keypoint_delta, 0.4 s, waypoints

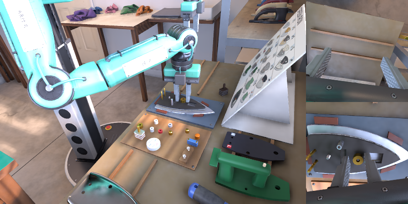R 60 410 580, -1 100 -1, 96 0 -29, 26. L 128 267 828, -1 100 0, 48 0 88, 91. Base. Camera 1254, -6 58 81, 99 11 0

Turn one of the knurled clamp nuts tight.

R501499499499501486503501516 L500500500 B500500500
